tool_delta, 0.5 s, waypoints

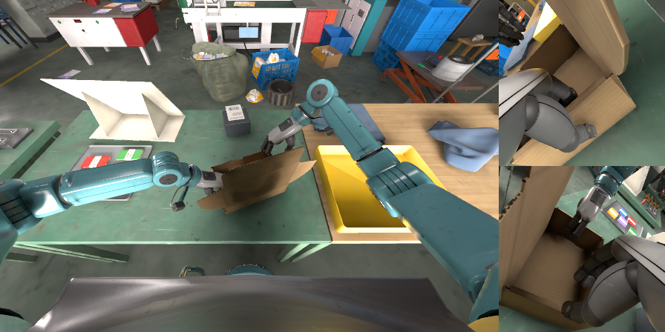R 97 441 358, 3 100 -8, -99 1 -17, 32, tips 15 24 124, 21 70 125, 4 70 125. L -105 538 261, 0 100 0, -93 0 -38, 3, tips 15 -39 123, 22 -57 124, 4 -57 123. Base. Head 0 54. Camera 1378, 0 81 58, 100 0 0

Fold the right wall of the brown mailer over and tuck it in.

R498494499482489519501t500500500i500500500m500500500 L463495500500500532497t504468483i497522489m500510495 B500500500 E499500
